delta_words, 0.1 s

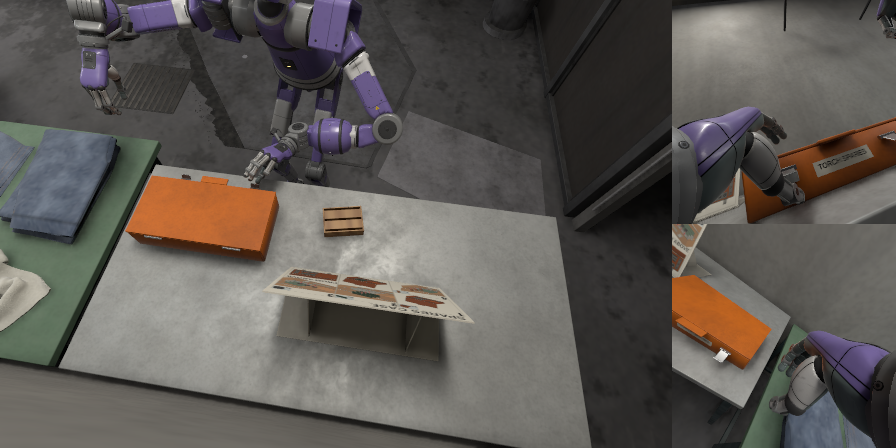R -586 702 734, 0 100 0, -15 0 -99, 40, tips 15 19 125, 24 75 126, 6 74 125, -10 41 66. L -240 884 616, -55 40 -73, 6 90 44, 78, tips 15 0 124, 24 -93 125, 7 -93 126, -10 -40 66. Base. Camera 955, 1 89 46, 100 -1 0

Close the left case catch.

R right 0 open 1t500500500i500500500m500500500r500500500 L near 2t500499500i500499500m500500500r500499500
